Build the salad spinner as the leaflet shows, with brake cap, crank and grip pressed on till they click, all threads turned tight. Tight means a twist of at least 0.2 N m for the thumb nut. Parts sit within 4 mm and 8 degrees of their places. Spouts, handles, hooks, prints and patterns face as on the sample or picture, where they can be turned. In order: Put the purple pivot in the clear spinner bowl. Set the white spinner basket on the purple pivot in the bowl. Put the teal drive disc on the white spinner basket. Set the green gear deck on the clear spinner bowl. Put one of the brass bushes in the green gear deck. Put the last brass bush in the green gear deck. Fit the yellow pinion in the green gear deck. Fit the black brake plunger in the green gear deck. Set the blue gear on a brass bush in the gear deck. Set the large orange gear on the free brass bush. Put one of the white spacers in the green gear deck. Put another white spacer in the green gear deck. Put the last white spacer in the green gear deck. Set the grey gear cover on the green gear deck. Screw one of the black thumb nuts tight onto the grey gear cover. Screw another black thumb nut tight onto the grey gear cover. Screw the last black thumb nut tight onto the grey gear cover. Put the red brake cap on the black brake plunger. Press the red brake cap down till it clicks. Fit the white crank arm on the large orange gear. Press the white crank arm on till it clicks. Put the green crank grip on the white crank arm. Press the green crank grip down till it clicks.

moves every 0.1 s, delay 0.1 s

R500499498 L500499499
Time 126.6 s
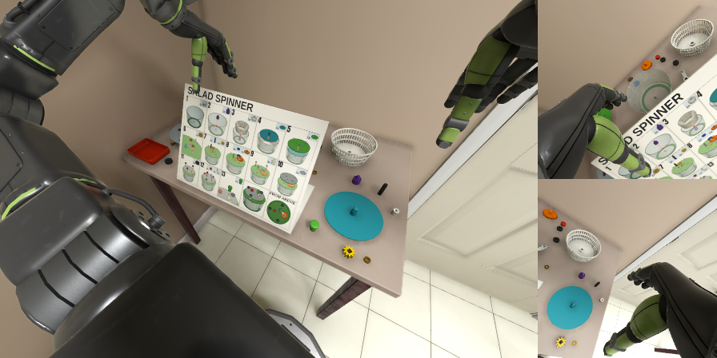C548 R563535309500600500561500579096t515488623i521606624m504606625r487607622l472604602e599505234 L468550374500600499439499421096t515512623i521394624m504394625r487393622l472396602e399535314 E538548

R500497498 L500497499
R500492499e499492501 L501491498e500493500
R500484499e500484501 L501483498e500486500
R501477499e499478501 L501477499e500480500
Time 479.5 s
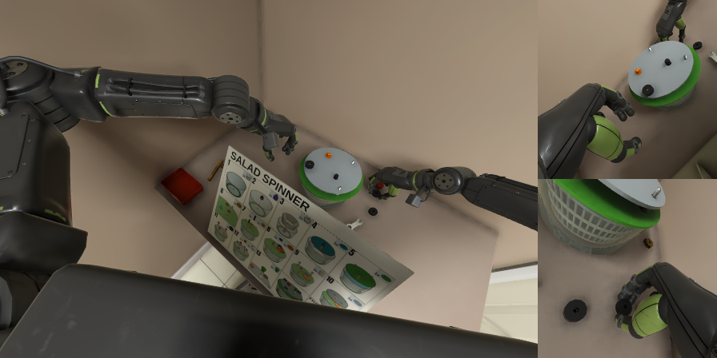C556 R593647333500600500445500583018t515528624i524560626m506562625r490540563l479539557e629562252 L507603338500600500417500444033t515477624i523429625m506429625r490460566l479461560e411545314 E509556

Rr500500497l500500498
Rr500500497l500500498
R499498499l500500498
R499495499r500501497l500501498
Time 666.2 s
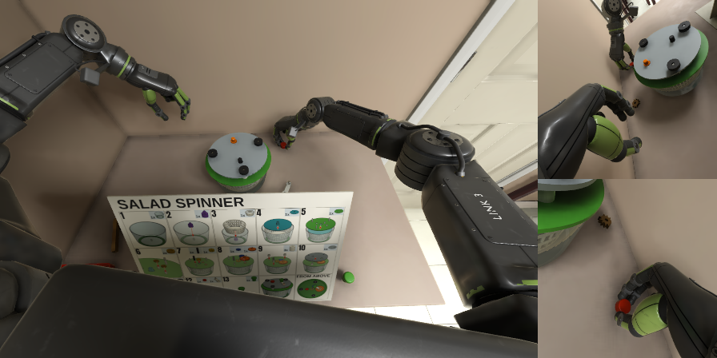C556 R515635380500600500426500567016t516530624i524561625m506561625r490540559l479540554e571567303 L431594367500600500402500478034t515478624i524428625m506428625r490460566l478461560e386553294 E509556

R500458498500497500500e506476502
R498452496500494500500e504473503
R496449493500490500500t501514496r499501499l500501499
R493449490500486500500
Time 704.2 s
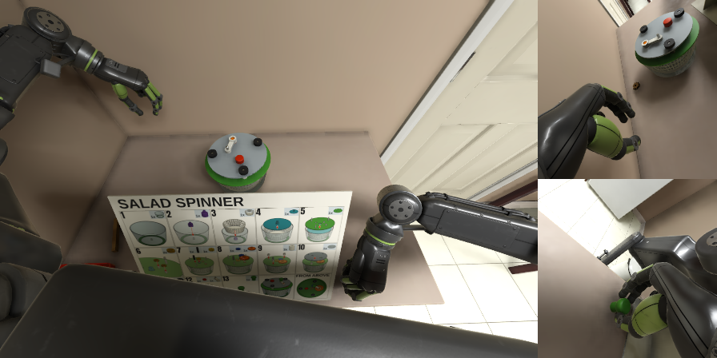C556 R550633266473596502490500400021t515528624i524564626m506564625r490541566l478539560e625572257 L412592370500600499403500478027t515474625i523432625m506432626r490459566l479461559e386551295 E509556

Rt500499500i499500500m500495500
Rt500506499i499497499m500498499
Rt501513496i499494498m500496497r500500497l501501498
Rt501514496
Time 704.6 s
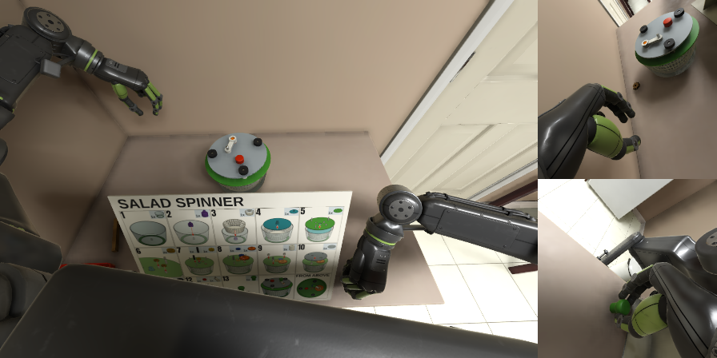C556 R550633266473596502490500400019t515528625i524563625m506561625r490541565l479539560e625572257 L412592370500600499403500478027t515474625i523432625m506432626r490459566l479461559e386551295 E509556

Rt501512497r500500497l501500497
Rt501512497i499493498m500494498r500500497l501500497
hold
Rr500500497l500500498
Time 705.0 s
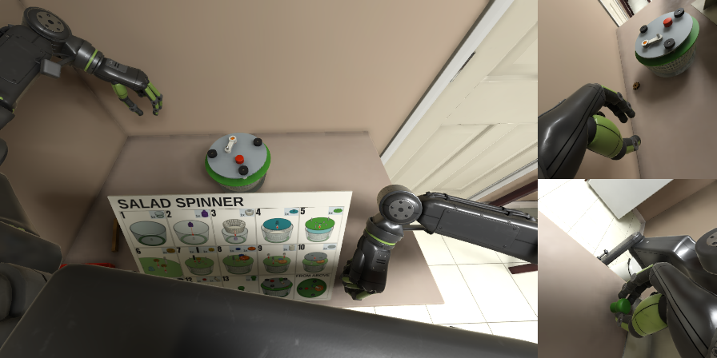C556 R550633266473596502490500400018t515529624i524562625m506562625r490541561l479539556e625572257 L412592370500600499403500478027t515474625i523432625m506432626r490459566l479461559e386551295 E509556

Rt501513497i498493498l500500498
R501498499r500501497l500500498
R501494499
R501485501501501500500r500501498l500501498
R502475505501503500500
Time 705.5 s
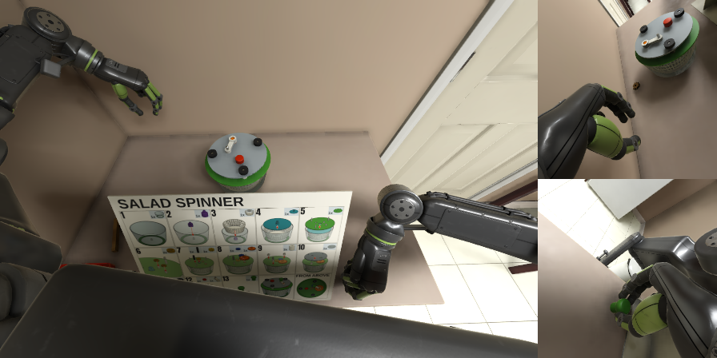C556 R550632266473596502490500400018t515529624i524563625m506562625r490541558l479540553e626571257 L412592370500600499403500478027t515474625i523432625m506432626r490459566l479461559e386551295 E509556

R504468514500507500500
R506466525499511500500t502514496i499492498r499501499l500501499e504483501
R508468535500515500500t502516495i499491497m500493497e502482503
R509472542500516500500t502517495i499490497m500492497r500501499l500501499
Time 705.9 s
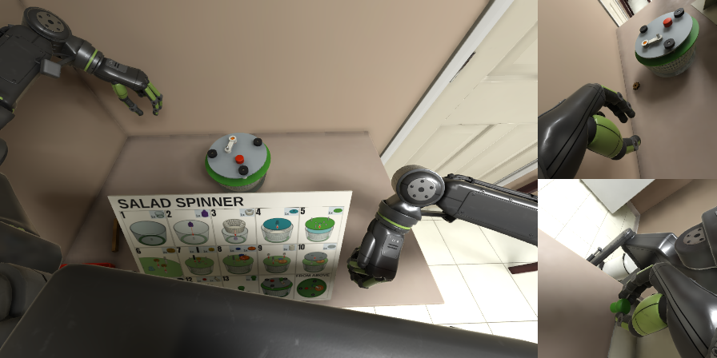C556 R551619273473596505480500402018t515529624i524563626m506562625r490542557l478541552e627566257 L412592370500600499403500478027t515474625i523432625m506432626r490459566l479461559e386551295 E509556

R509475545500517500500
R508477546500518500500
R504479546501518500500
R497481546501518500500e491492520
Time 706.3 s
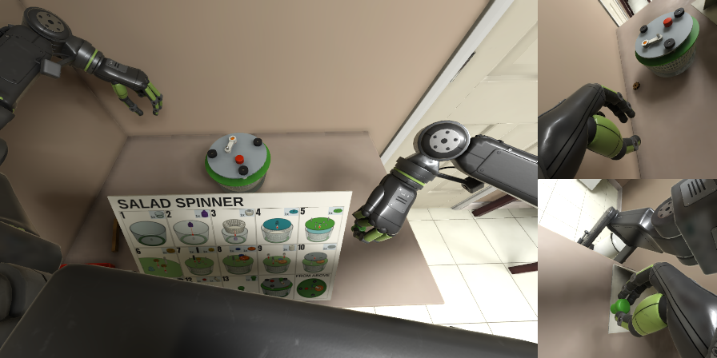C556 R555608292475596512456500410016t515530624i524561625m506561625r490543556l478542551e627561259 L412592370500600499403500478027t515474625i523432625m506432626r490459566l479461559e386551295 E509556

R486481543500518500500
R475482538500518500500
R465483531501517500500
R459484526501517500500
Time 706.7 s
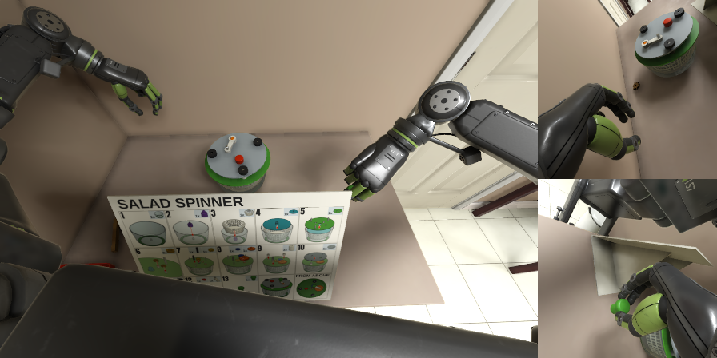C556 R550600311479596517434499425016t515530624i524561625m506561625r490543556l478542551e622558269 L411592370500600499403500478027t515474625i523432625m506432626r490459566l479461559e386551295 E509556

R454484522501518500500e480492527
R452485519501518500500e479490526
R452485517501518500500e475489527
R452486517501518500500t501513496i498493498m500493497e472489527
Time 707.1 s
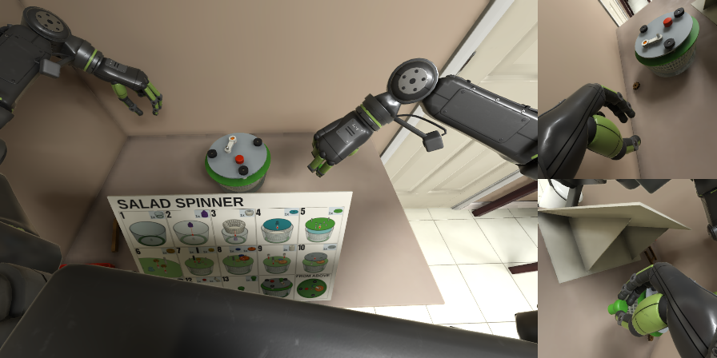C556 R531594322485596523417500445009t516535623i524558625m506559625r490543556l478542551e613555281 L412592370500600499403500478027t515474625i523432625m506432626r490459566l479461559e386551295 E509556

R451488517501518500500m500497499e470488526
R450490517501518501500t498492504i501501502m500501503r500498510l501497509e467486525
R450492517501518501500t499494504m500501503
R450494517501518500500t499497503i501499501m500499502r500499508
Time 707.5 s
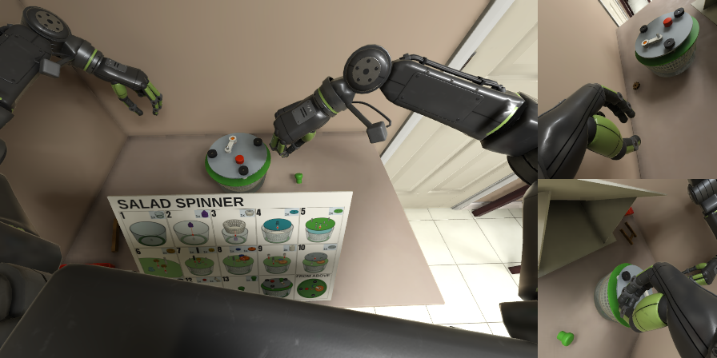C556 R510589331492596526405500469000t516543622i523555624m506553623r490542558l478540553e600550292 L412592370500600499403500478027t515474625i523432625m506432626r490459566l479461559e386551295 E509556

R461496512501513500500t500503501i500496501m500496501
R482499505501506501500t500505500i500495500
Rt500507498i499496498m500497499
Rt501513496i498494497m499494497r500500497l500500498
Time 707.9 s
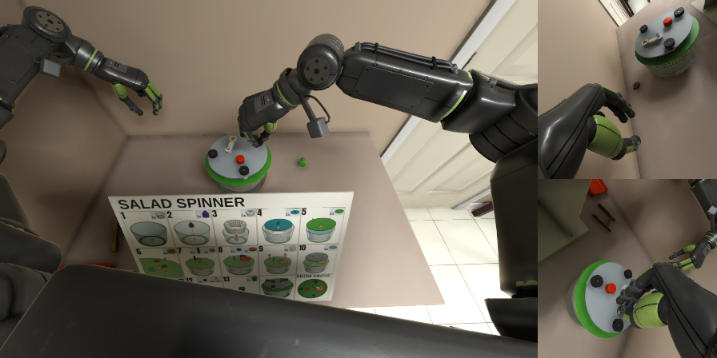C556 R495587337497596527401500487000t515541625i524552626m506551626r490541566l479539560e588545299 L412592370500600499403500478027t515474625i523432625m506432626r490459566l479461559e387551294 E509556

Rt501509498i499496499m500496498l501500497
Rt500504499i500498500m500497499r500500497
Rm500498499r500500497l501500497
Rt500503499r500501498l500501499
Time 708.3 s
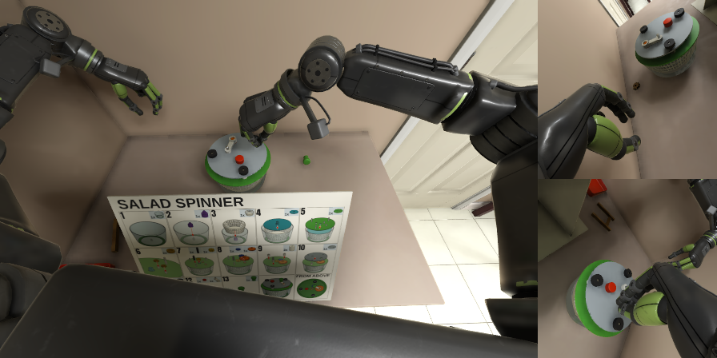C556 R495587337496596527401500488000t515543625i524551626m506551626r490540563l479539557e588546299 L412592370500600499403500478027t515474625i523432625m506432626r490459566l479461559e386551295 E509556

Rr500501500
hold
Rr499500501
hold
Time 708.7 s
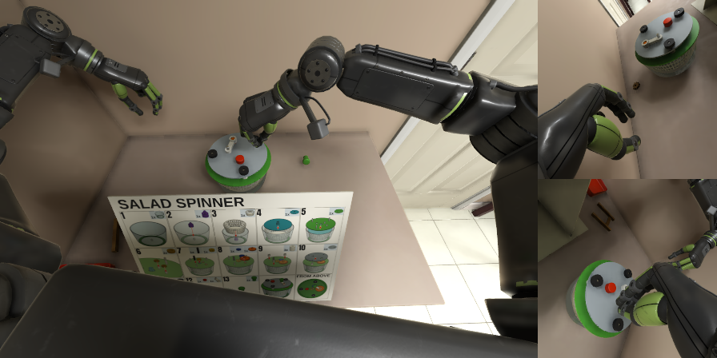C556 R495587337496596527401500487000t515542625i524551626m506551625r491541562l479540556e588546299 L412592370500600499403500478027t515474625i523432625m506432626r490459566l479461559e387551295 E509556

R501499499
hold
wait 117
Rt500502499i500502500m500497498
Rt500489502i501515503m499491490l500500501
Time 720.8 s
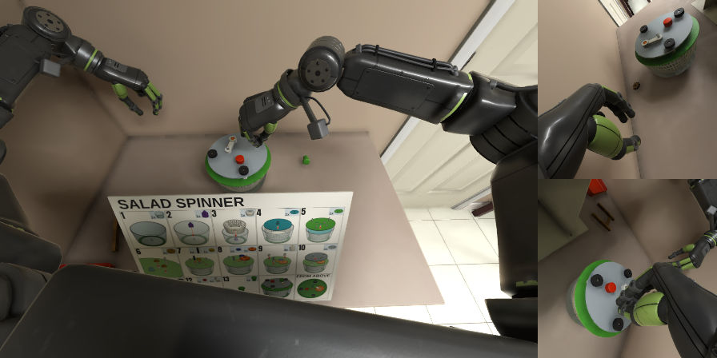C556 R495587337496596527401500487000t515542625i524551626m506551625r490541562l479540556e588546299 L412592370500600499403500478027t515474625i523432625m506432626r490459566l479461559e387551295 E509556

Rt500475503i499534503m498486473r500500502
Rt498458500i496544499m499491460l500500502
Rt501467499i494534496m500501465r500499503
Rt501470495i495521495m501505481r500500502l500500502
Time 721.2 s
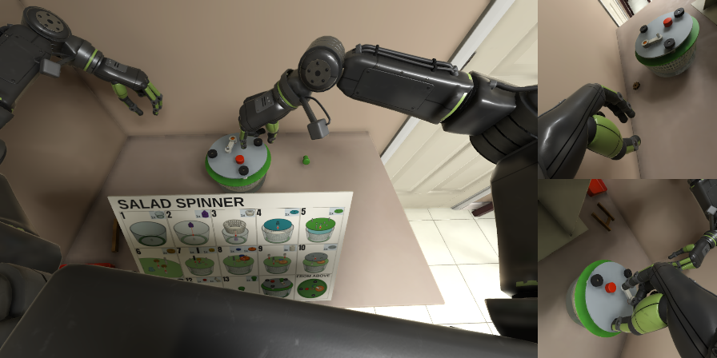C556 R495587337496596527401500487040t514510627i522591628m504538589r490541564l478540558e588546299 L412592370500600499403500478027t515474625i523432625m506432626r490459566l479461559e387551295 E509556

Ri495509497m501503494r500500502
Rm501502497r500500501
Rm501502497
R502499499t500508501i499493501
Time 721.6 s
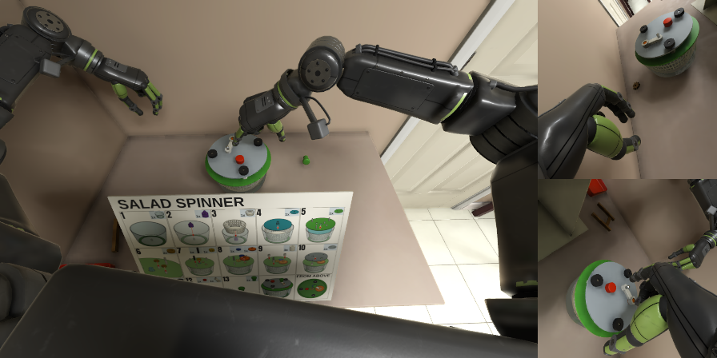C556 R495587337496596527401500487071t515488623i516605624m506543576r490541566l478540559e588546299 L412592370500600499403500478027t515474625i523432625m506432626r490459566l479461559e387551295 E509556

R507499502501501500500t499518502i499482502
R514500506503502500500t499517501
R525503512506502501500t500513500i500487500
R535507518508503501500t500512500i500490500
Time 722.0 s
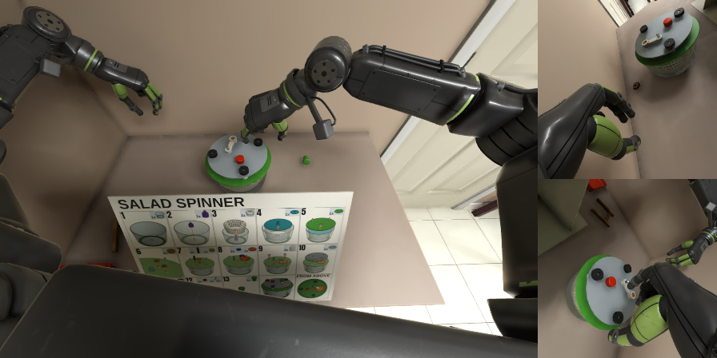C556 R499588339497595530401500489046t515505624i515588626m506544574r490540566l478540559e590546298 L412592370500600499403500478027t515474625i523432625m506432626r490459566l479461559e387551295 E509556

R541510522509504501500t500513500i500489500
R543512523509504501500t500506500i500496500
R541517522509504501500t502521496i502480496m500500497r500500498l501500498e522511484
R538523520510505500500t500502500i500497500m499500500r500499500l501499500
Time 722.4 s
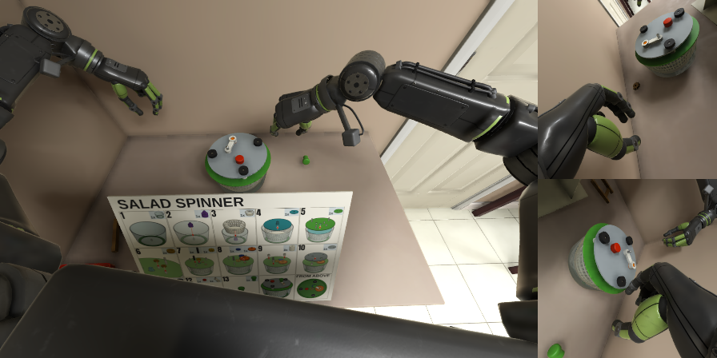C556 R516593349497590543400500495028t515518624i515577625m506544574r490540566l478540559e601551292 L412592370500600499403500478027t515474625i523432625m506432626r490459566l479461559e386551295 E509556

R533531517510505500500t500506499i500492499m500500501r501500500
R528539513510504500500t499493501i499507501r500500501l500500501
R522541511510504500500
R518541508509504500500t500495501
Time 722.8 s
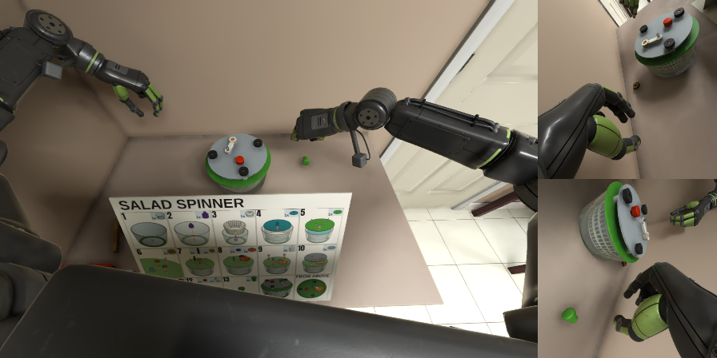C556 R529608357501583555400500501020t515523624i515571625m506544574r490540566l479539559e609559285 L412593370500600499403500478027t515474625i523432625m506432626r490459566l479461559e386551295 E509556

R512532504507503500500
R507521502505502500500
R503510501
hold
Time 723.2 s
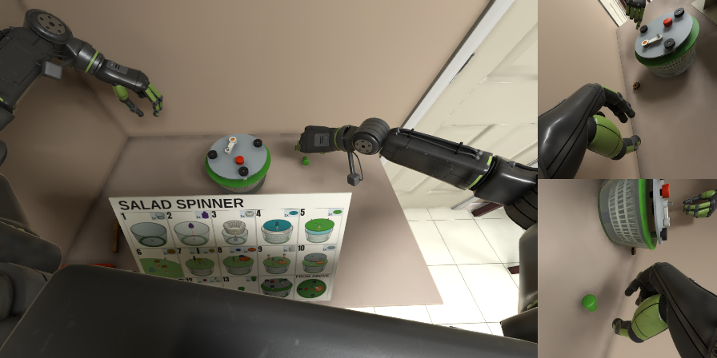C556 R534621360503578562400500505025t515519624i515574625m506544574r490540566l479539559e611568281 L412593370500600499403500478027t515474625i523432625m506432626r490459566l479461559e386551295 E509556

hold
hold
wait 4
R501503499
R501509499e499501502
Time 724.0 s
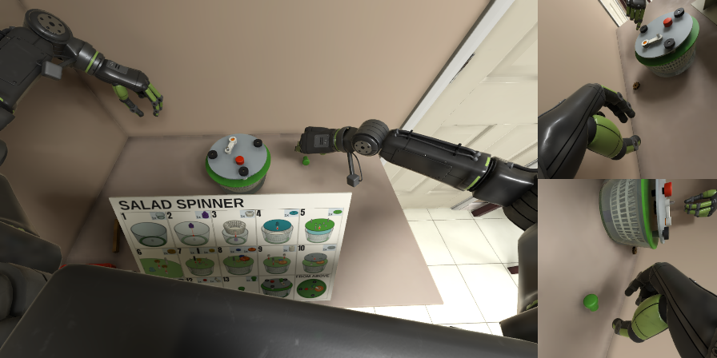C556 R534621360503578563400500505025t515519624i515575625m506544574r490540566l479539559e611568281 L412593370500600499403500478027t515474625i523432625m506432626r490459566l479461559e386551295 E509556

R500517498
R500520498
R501518499
R501513499
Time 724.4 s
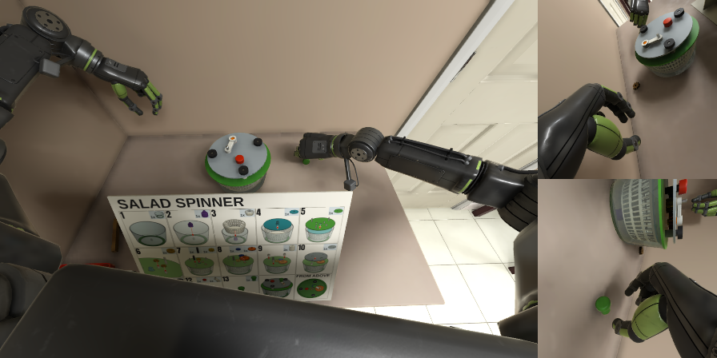C556 R534627360503578562400500505025t515519624i515575625m506544574r490540566l479539559e610570281 L412592370500600499403500478027t515474625i523432625m506432626r490459566l479461559e386551295 E509556

hold
R501501499
hold
hold
R501500498
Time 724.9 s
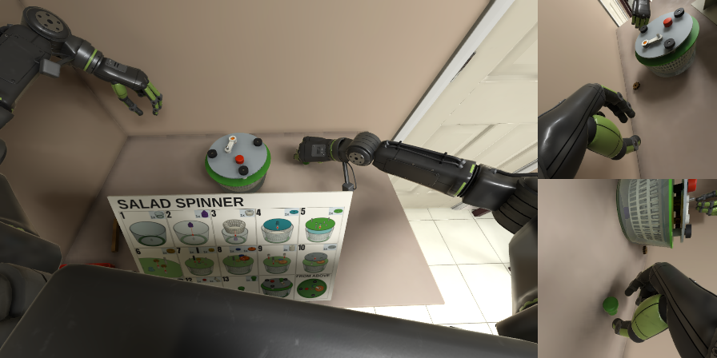C556 R534630360503578563400500505025t515519624i515575625m506544574r490540566l479539559e609571281 L412592370500600499403500478027t515474625i523432625m506432626r490459566l479461559e386551295 E509556

R501502498500501500500
R501505498
R500507498
R500508498
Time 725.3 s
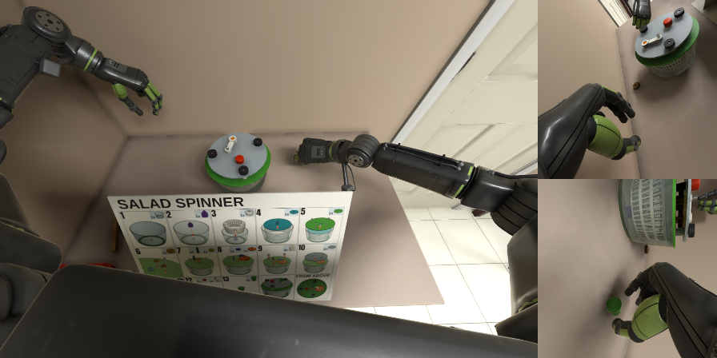C556 R534632360504578562400500506025t515519624i515575625m506544574r490540566l479539559e609572281 L412592370500600499403500478027t515474625i523432625m506432626r490459566l479461559e386551295 E509556

R500507498
R501506499
R501504499
hold
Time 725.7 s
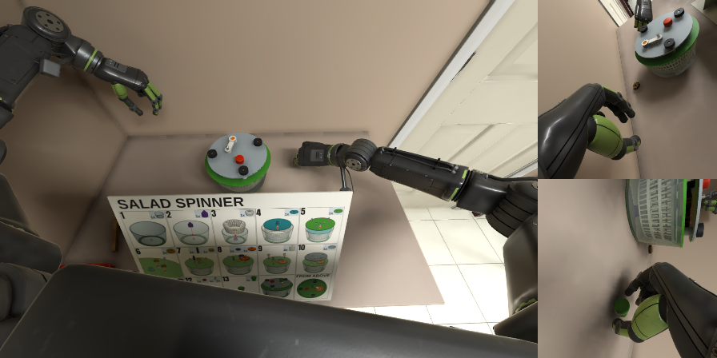C556 R534635360504578562400500506025t515519624i515575625m506544574r490540566l479539559e608574281 L412592370500600499403500478027t515474625i523432625m506432626r490459566l479461559e386551295 E509556

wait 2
Rt500506500i500496500
hold
Rt500505500i500496500
Rt500505500i500496500
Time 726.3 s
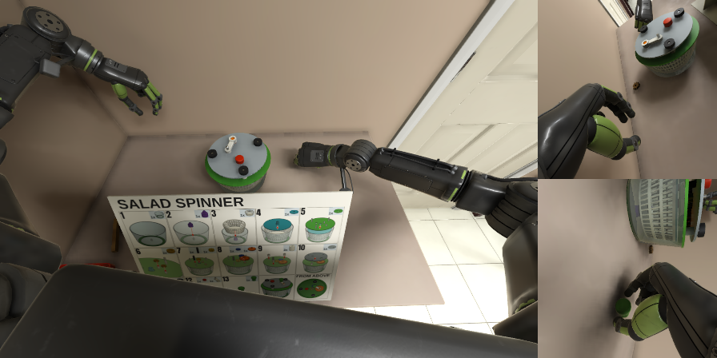C556 R534636359504578562400500506020t515523624i515572625m506544574r490540566l479539559e608574281 L412592370500600499403500478027t515474625i523432625m506432626r490459566l479461559e386551295 E509556

Rt500504500i500496500
Rt500504500i500496500
Rt500504500i500496500
Rt500504500i500496500
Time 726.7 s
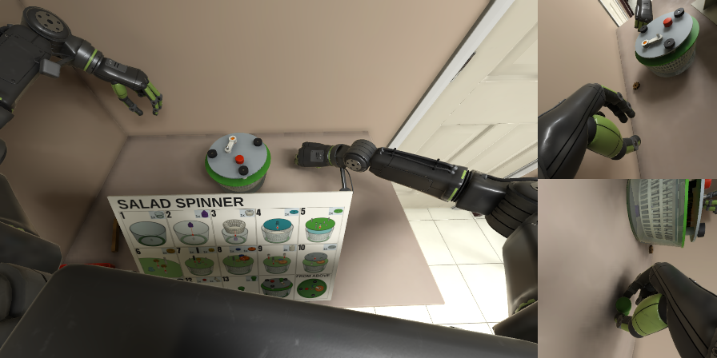C556 R534636360504578562400500506013t515528625i515568625m506544574r490540566l479539559e608574281 L412592370500600499403500478027t515474625i523432625m506432626r490459566l479461559e386551295 E509556

Rt500502499i500498499
Rt501507498i501494498m500500498r500500498l500500499
Rt501511496i502490497m500500497r500500497l501500497
Ri501490498m500500497r500500497
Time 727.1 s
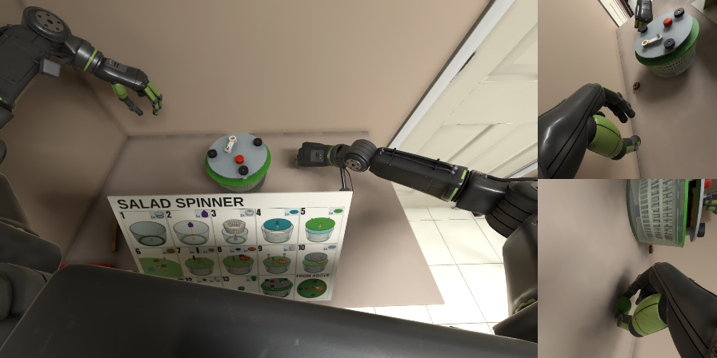C556 R534636360504578562400500506011t515529624i515566625m506544574r490540566l479539559e608574281 L412592370500600499403500478027t515474625i523432625m506432626r490459566l479461559e386551295 E509556

Rm500500497r500500497l501501497
Rt500510498m500500497r500500497
Rm500500497r500500497l500500498
Rm500500497r500500497l500500498
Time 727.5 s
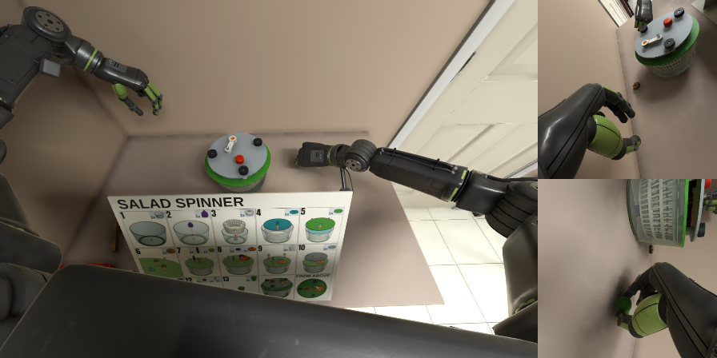C556 R534636360504578562400500506010t515530624i515566625m506544570r490540562l479540555e608574281 L412592370500600499403500478027t515474625i523432625m506432626r490459566l479461559e386551295 E509556

hold
Rt501510497i502490497m500500497r500501497l500501498
hold
Rm500500497l500501498
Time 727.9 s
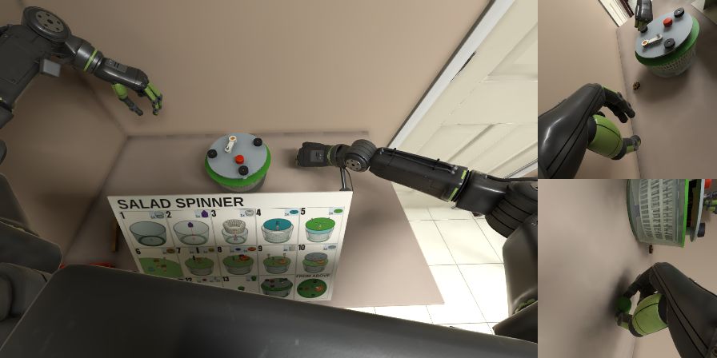C556 R534636360504578562400500506010t515530624i516566625m507544566r490541558l478541553e608574281 L412592370500600499403500478027t515474625i523432625m506432626r490459566l479461559e386551295 E509556

R500497499
R500495499m500501498r500501499l500501499
R501489499
R501481499
